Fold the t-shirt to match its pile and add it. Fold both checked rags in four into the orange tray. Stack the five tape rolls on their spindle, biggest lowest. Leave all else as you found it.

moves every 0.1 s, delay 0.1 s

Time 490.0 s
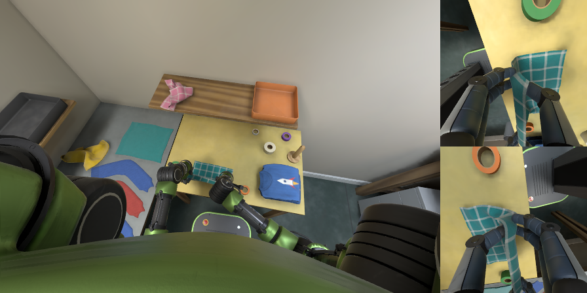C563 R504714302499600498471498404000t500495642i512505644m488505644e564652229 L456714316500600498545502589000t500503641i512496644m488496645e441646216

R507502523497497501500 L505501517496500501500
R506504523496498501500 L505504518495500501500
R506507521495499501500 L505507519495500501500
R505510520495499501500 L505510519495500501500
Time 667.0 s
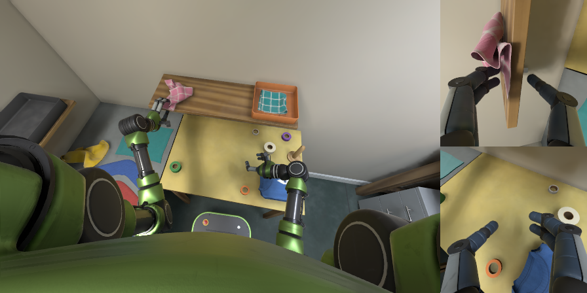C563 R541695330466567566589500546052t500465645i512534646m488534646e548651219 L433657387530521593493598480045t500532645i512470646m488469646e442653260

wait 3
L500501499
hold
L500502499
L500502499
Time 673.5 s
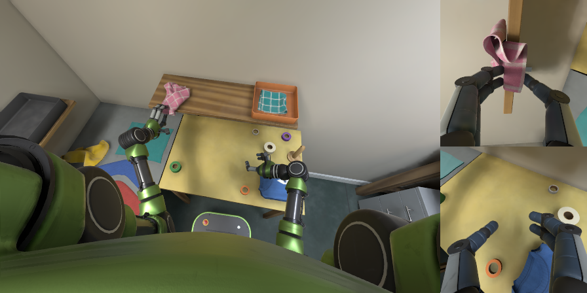C563 R541695330466567566589500546052t500465645i512534646m488534646e548651220 L431658380530508595498600492023t500518645i512478647m488478647e446653249

Lt500494498i500509498m500509498
hold
Lt500496499i500508498m500508498
Lt500501501i500506499m500506499
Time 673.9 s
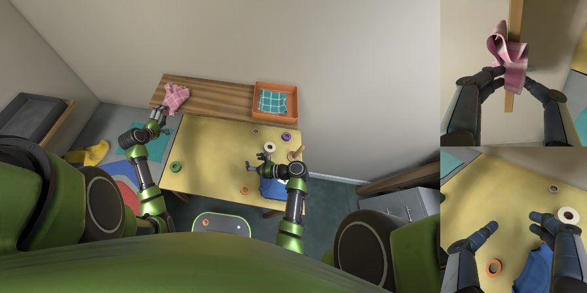C563 R541695330466567566589500546052t500465645i512534646m488534646e548651220 L431658380529507595498600493015t500512643i512479647m488479647e446653249

Lt500503501i500505499m500505499
Lt500503501
Li500504499m500505499
L500501498t500502501m500504499
L499501497t500503501i500503499m500503499
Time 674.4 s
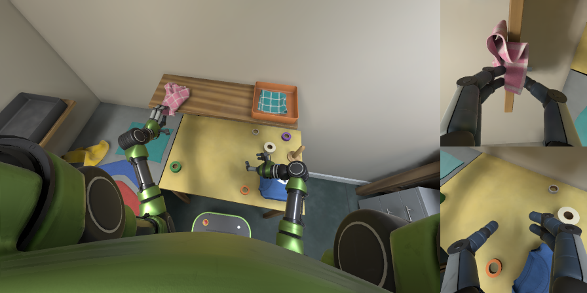C563 R541695330466567566589500546052t500465645i512534646m488534646e548651220 L431658380529508595498600493019t500515644i512479647m488479647e446653249

L499500495t500505501i500502499m500502499
L499499494t500506501i500501500m500501500
L499498493t500503501i500502500m500503500
L499497493i500502500m500503499
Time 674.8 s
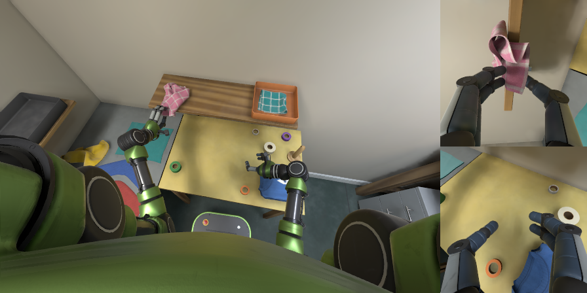C563 R541695330466567566589500546052t500465645i512534646m488534646e548651220 L431658378530508595498600492024t500520645i512480647m488479647e446653248

L499497494t500499500
L499496495t500491497i500507498m500507498
L499496497t500486494i500511496m500511496
L500496498t500497500i500504500m500503500
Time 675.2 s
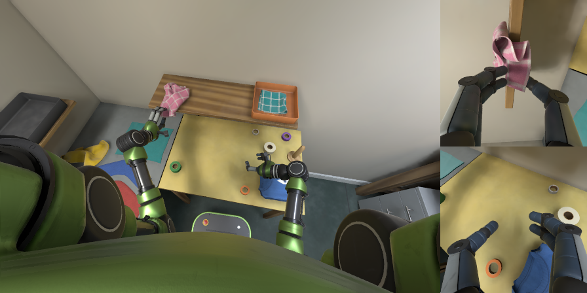C563 R541695330466567566589500546052t500465645i512534646m488534646e548651220 L431657377530508595498600492011t500514643i512485645m488486645e447653247

L500496499t500499500i500502500m500501500
L500495499t500493498i500506499m500505499
L500495499t500482491i500514494m500514494
L500496499t500504502i500498501m500498501
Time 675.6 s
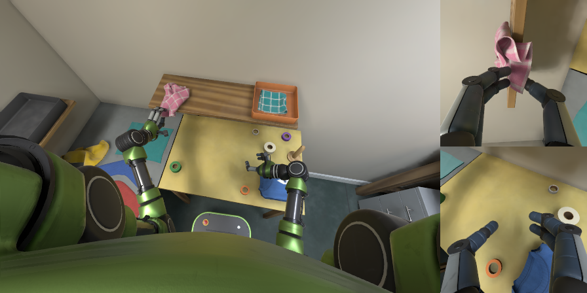C563 R541695330466567566589500546052t500465645i512534646m488534646e548651220 L431656377530508595498600492000t500505640i512493644m488493643e447653247

L500496499t500505505i500498503m500499503
Lt500502502i500501501m500500501
Lt500488494i500510496m500509496
Lt500481490i500516493m500515493
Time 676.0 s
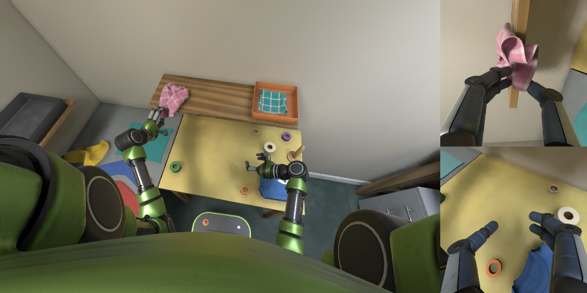C563 R541695330466567566589500546052t500465645i512534646m488534646e548651220 L431655377530508595498600492000t500507643i512493645m488492645e446653248

Lt500484491m500513494
Li500513494m500512495
hold
Lt500486493
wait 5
Li500513494
hold
hold
R500499498 L500497498m500512495
R500498498501500500500 L500494498499500499500
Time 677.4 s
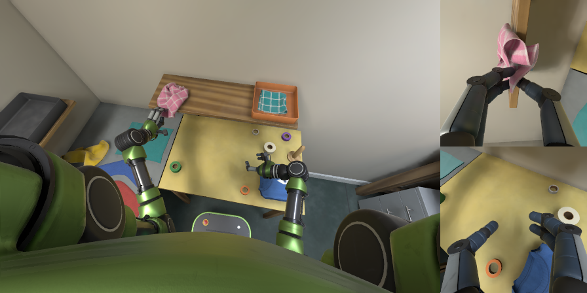C563 R541695330466567566589500546052t500465645i512534646m488534646e548651220 L431655377530508595498600492000t500504642i512494644m488495644e447653248

R499496497502500501500m500499500 L500488496498500498500t500486492
R499495497m500500501 L501483495497500497500
R498494497503500502500t500504500i500497500m500497500 L502478493495500496500
R498493496503500502500t500500501i500500501m500500501 L503476491495500495500
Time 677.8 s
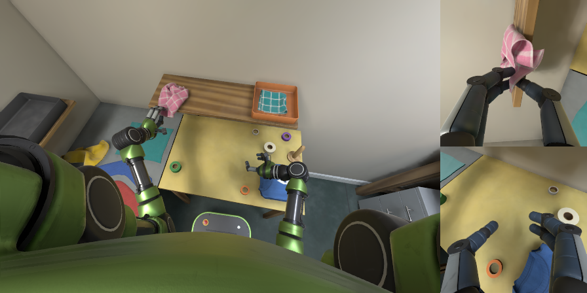C563 R540693330466565568589500546051t500465645i512533646m488534647e547651219 L431651376530510595501599489000t500504642i512494644m488495644e446653249

R497492496504500502500t500504500i500497500m500497500 L504474489494500495500
R497492495504500502500t500501500i500499500m500499500 L505474487494500494500
R497492495504500502500t500501500i500499500 L507474485493500493500
R498491495504500502500 L507476483493500492500
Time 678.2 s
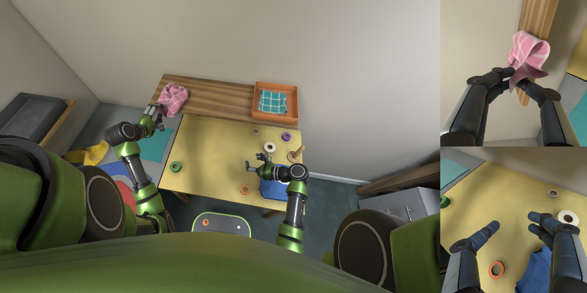C563 R539691329464562570589500546047t500468645i512532647m488532647e547651216 L432643372530515594507598482000t500504642i512494644m488495644e445653251

R498492496504500502500 L508478481493500492500
R498493496 L508480479493500492500
R498493496503500502500 L510482478494500492500
R498493496503500502500i500499500m500499500 L511484478494500492500
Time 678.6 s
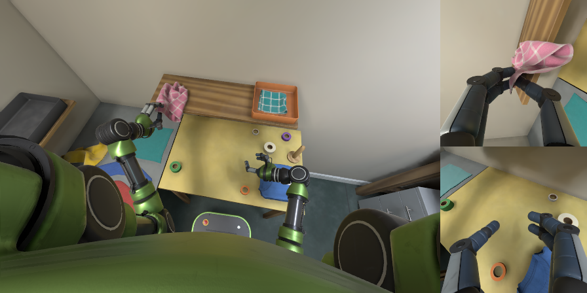C563 R538689328463558572589500546047t500467646i512532647m488532647e546650215 L435636366531520593516595474000t500504642i512494645m488495644e445653252

R498493496503500502500 L513486477494501491500
R498493496503500501500t500501500 L514489477493501491500
R498493496503500501500 L516493478492501490500
R498493496503500502500 L519496480491501490500
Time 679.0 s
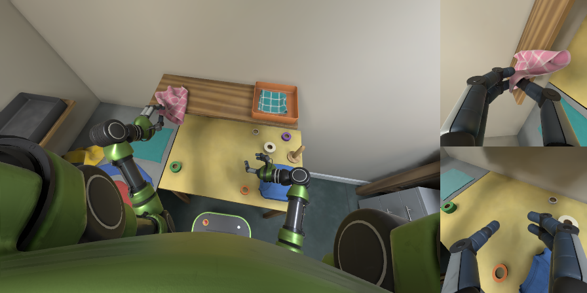C563 R538686327462555574589500546046t500468646i512531647m488531647e545650213 L439633359534524591525591467000t500504642i512494645m488496644e446653250

R498494497503500502500 L521499481491501490500
R498494497503500502500t500501500i500499500m500499500 L523501483491501491500
R498495497503500501500 L523503484492501491500
R498495497503500501500 L524504485492501492500
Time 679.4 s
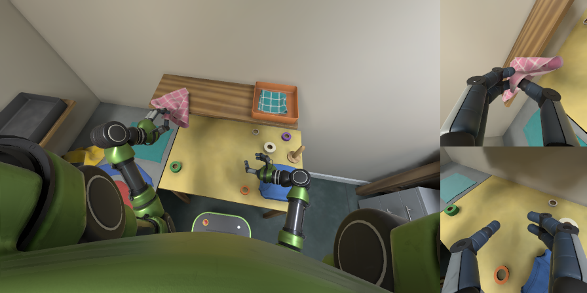C563 R537684326461552576589500546045t500469646i512531647m488531647e544649212 L447633353537529588535583457000t500504642i512494645m488496644e447653248

R498495497 L525505486492501492500
R498495497502500501500i500499500m500499500 L525505487493501492500
R499495497502500501500 L526505489493501492500
R499496497502500501500 L526506490493500492500
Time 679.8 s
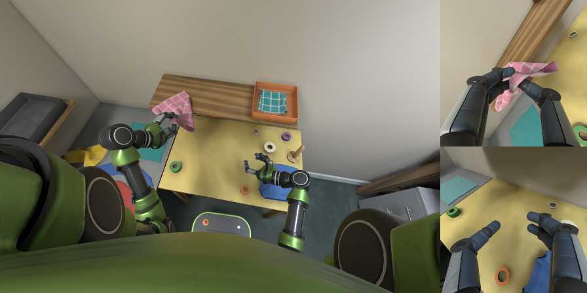C563 R536683326461550577589500546044t500469646i512530647m488530647e543649210 L454635350540533585541577451000t500504641i512494645m488496644e447653244

R499496497502500501500 L526506491493500493500
R498496498502500501500t500501500m500499500 L526506493493501493500
R498495498502500501500 L527507494493501493500
R499495498502500501500 L527507495493501494500i500514494
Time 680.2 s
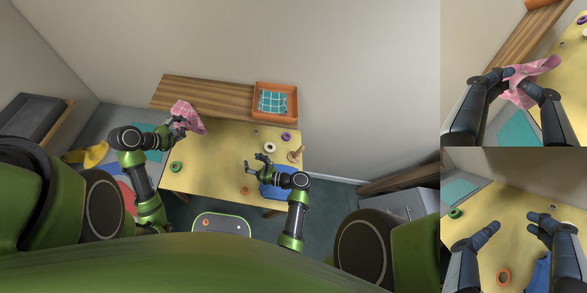C563 R536682325460548578589500545043t500469646i512530647m488530647e543648209 L463637347543536583546570445000t500504641i512494645m488496644e447653241

R499495498502500501500 L527507495493500494500
R499496497502500501500i500499500 L527507495494500494500
R499496497502500501500 L527508495494500494500
R499496497502500501500 L527509496494500495500
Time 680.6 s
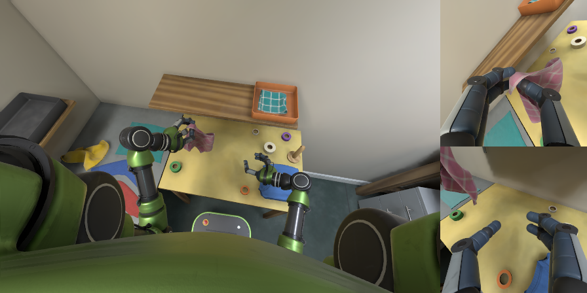C563 R536680325460546579589500546042t500470646i512529647m488529647e542648208 L471640346545539580551562440000t500504641i512494645m488496644e446652239

R499496498502500501500 L526509496494500495500
R499496498502500501500t500501500m500499500 L526509496494500495500
R499497498502500501500 L526509496494500495500
R499497498 L526509496494500496500
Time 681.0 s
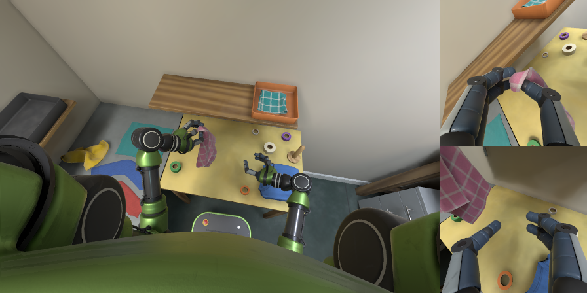C563 R535679324459544580589500546041t500470646i512529647m488529647e542648208 L480643345547543577554555437000t500504641i512494645m488496644e445652238

R499497498502500501500 L526510495494500496500
R499496498i500499500 L526510495495500496500
R499496498502500501500 L526510495495500495500
R499496498 L526509496495500495500
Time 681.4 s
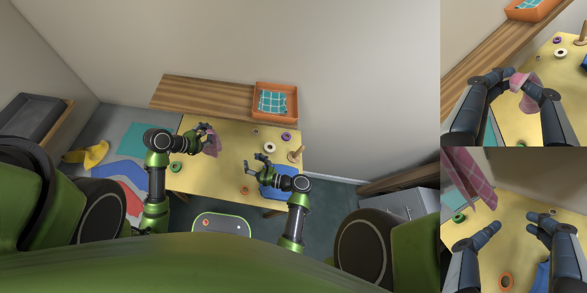C563 R535678324459542581589500546041t500470646i512528647m488529647e541647207 L488646344549545575557549433000t500504641i512494645m488496644e443652238

L524508496495501496500
R499498499501500501500 L521508497496501497500
R499498499 L516506497497501497500
L512504498498500498500
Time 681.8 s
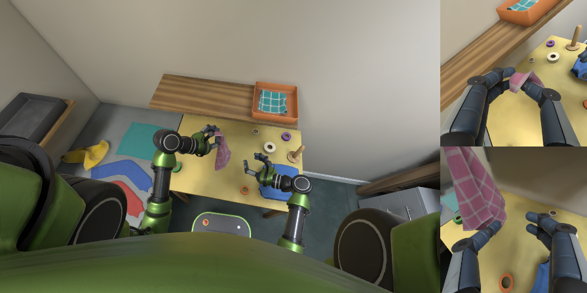C563 R535677324458541581589500545041t500470646i512528647m488529647e541647207 L496649343551547572558543431000t500504641i512494645m488496644e442652238

hold
hold
L501500499
hold
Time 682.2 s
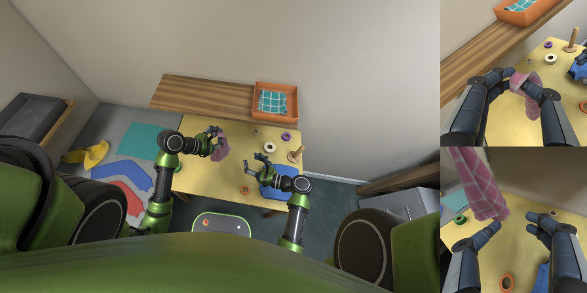C563 R534677324458541581589500545041t500470646i512528647m488529647e541647207 L497650342551547572558542431000t500504641i512494645m488496644e441652238

hold
hold
hold
hold
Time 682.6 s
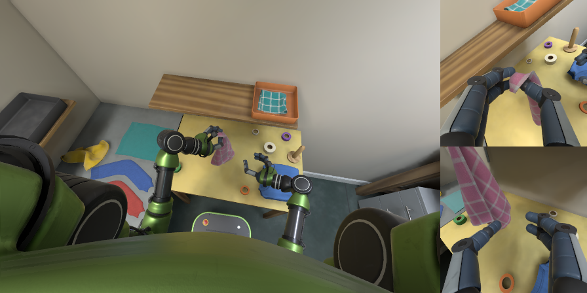C563 R534677324458541581589500545041t500470646i512528647m488529647e541647206 L497650342551547572558542430000t500504641i512494645m488496644e441652238

hold
hold
hold
hold
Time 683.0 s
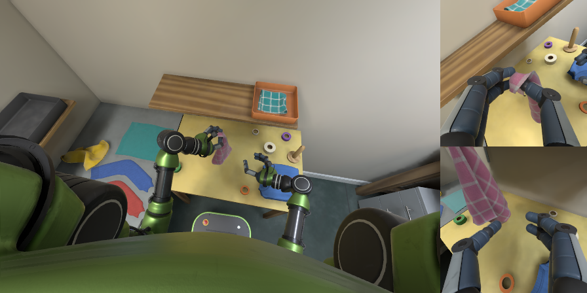C563 R534677324458541581589500545041t500470646i512528647m488529647e541647207 L497650342551547572558542430000t500504641i512494645m488496644e441652238

hold
hold
hold
hold
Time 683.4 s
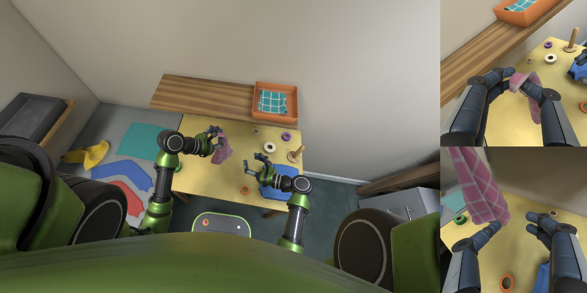C563 R534677324458541581589500545041t500470646i512528647m488529647e541647207 L497650342551547572558542430000t500504641i512494645m488496644e441652238

hold
hold
hold
hold
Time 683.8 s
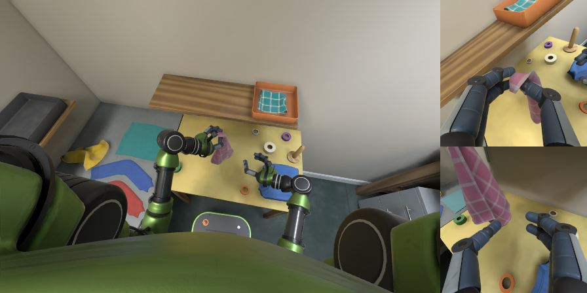C563 R534677324458541581589500545041t500470646i512528647m488529647e541647207 L497650342551547572558542430000t500504641i512494645m488496644e441652238

hold
hold
hold
hold
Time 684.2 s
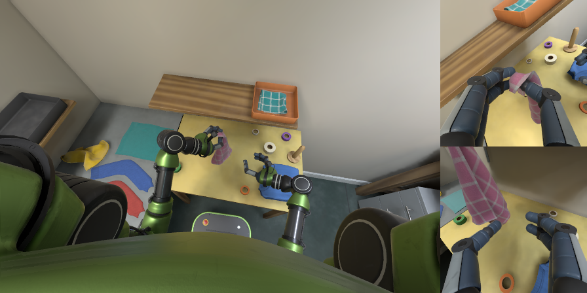C563 R534677324458541581589500545041t500470646i512528647m488529647e541647207 L497650342551547572558542430000t500504641i512494645m488496644e441652238

hold
hold
hold
hold
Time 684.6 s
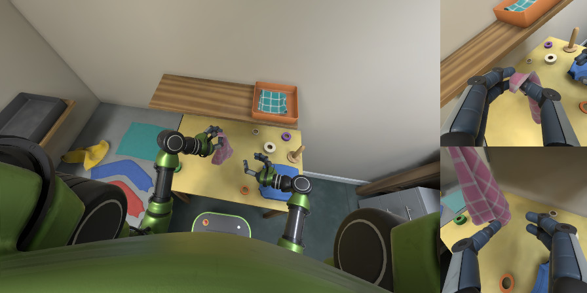C563 R534677324458541581589500545041t500470646i512528647m488529647e541647207 L497650342551547572558542430000t500504641i512494645m488496644e441652238

hold
hold
hold
hold
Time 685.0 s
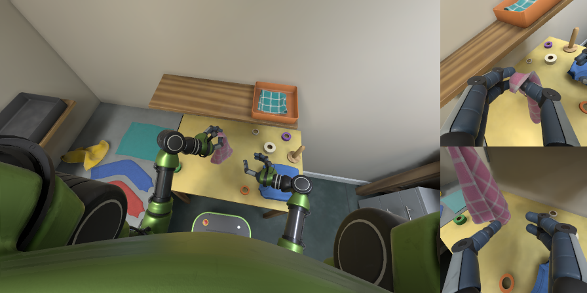C563 R534677324458541581589500545041t500470646i512528647m488529647e541647207 L497650342551547572558542430000t500504641i512494645m488496644e441652238

hold
hold
hold
hold
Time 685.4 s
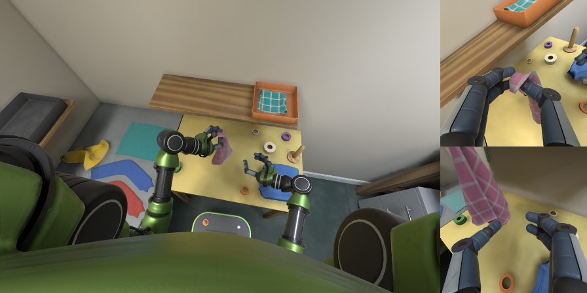C563 R534677324458541581589500546041t500470646i512528647m488529647e541647207 L497650342551547572558542430000t500504641i512494645m488496644e441652238

hold
hold
hold
hold
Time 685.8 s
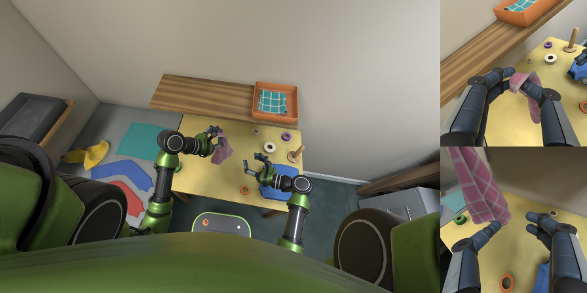C563 R534677324458541581589500545041t500470646i512528647m488529647e541647207 L497650342551547572558542430000t500504641i512494645m488496644e441652238

hold
hold
hold
hold
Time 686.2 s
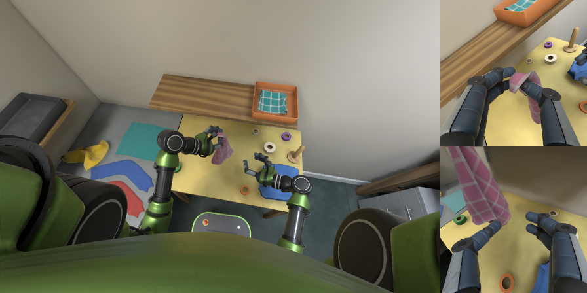C563 R534677324458541581589500545041t500470646i512528647m488529647e541647207 L497650342551547572558542430000t500504641i512494645m488496644e441652238

hold
hold
hold
hold
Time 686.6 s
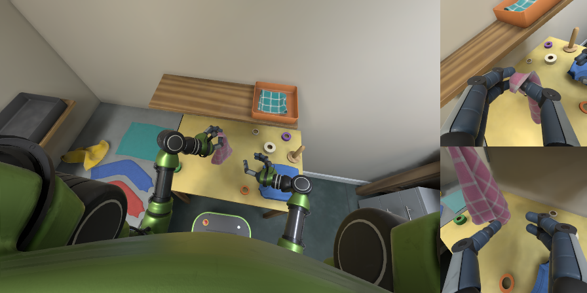C563 R534677324458541581589500545041t500470646i512528647m488529647e541647207 L497650342551547572558542430000t500504641i512494645m488496644e441652238

hold
hold
hold
hold
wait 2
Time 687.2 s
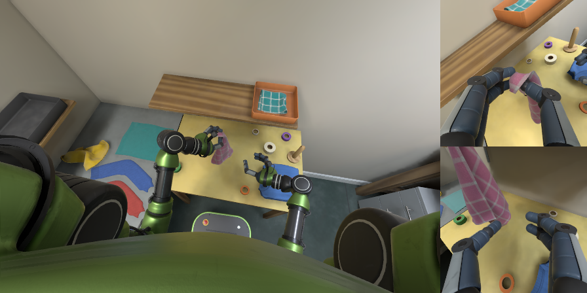C563 R534677324458541581589500545041t500470646i512528647m488529647e541647207 L497650342551547572558542430000t500504641i512494645m488496644e441652238

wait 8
L500499500500501499500
L500499500501502498500
L500499501501503497500
L500500501502504496500
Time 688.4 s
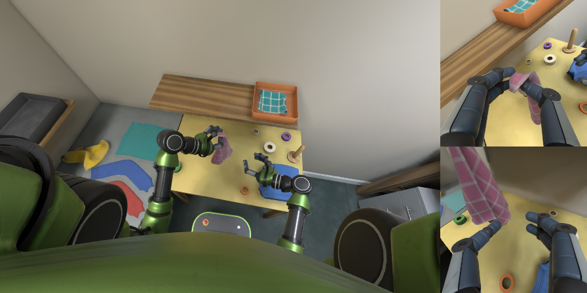C563 R534677324458541581589500546041t500470646i512528647m488529647e541647207 L498650343553546571558541430000t500504641i512494645m488496644e441652239

L501500501502506495500
L501500502503507494500
L502500502503508493500
L502499503504508493500
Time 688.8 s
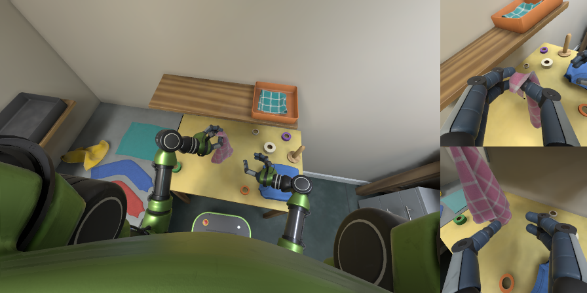C563 R534677324458541581589500546041t500470646i512528647m488529647e541647207 L498650343561541568555540427000t500504641i512494645m488496644e442652239

L502500502504508493500t500486492
L502499503504508493500
L501499503503508493500
L501499503503508493500
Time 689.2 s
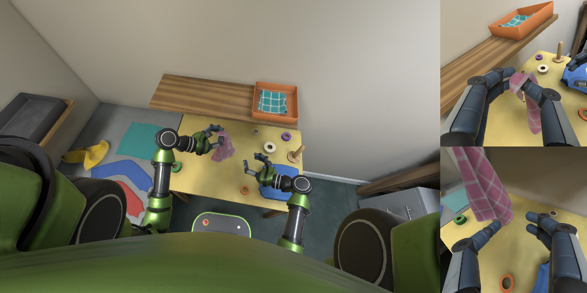C563 R534677323458541581589500545041t500470646i512528647m488529647e541647206 L499649345571532563551538423000t500504641i512494645m488496644e443653241

L502499502503508493500
L502500502504508493500
L502499502504508493500
L502499503504508493500
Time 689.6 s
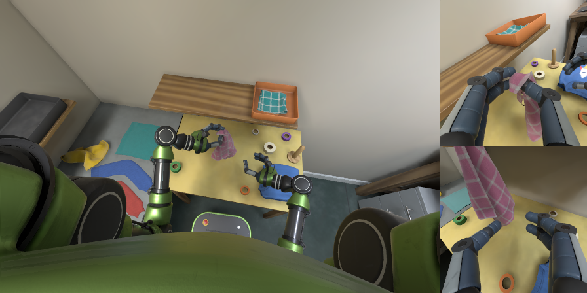C563 R534677324458541581589500545041t500470646i512528647m488529647e541647206 L500649345578525558547538420000t500504641i512494645m488496644e444653244

L502499503503508493500
L502500503503508493500
L502500503503508493500
L501499503504508493500
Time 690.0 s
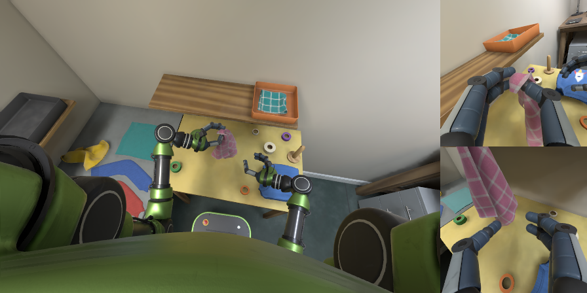C563 R534677324458541581589500545041t500470646i512528647m488529647e541647206 L501649346584516551543537418000t500504641i512494645m488496644e444653248

L501499502504507493500
L501499502503506494500
L501499501502505495500
L501500500
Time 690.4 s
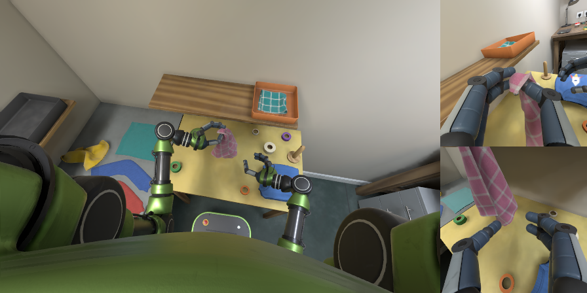C563 R534677323458541581589500545041t500470646i512528647m488529647e541647206 L501649347589509546540537416000t500504641i512494645m488496645e444653252

L501499499501502498500
hold
hold
hold
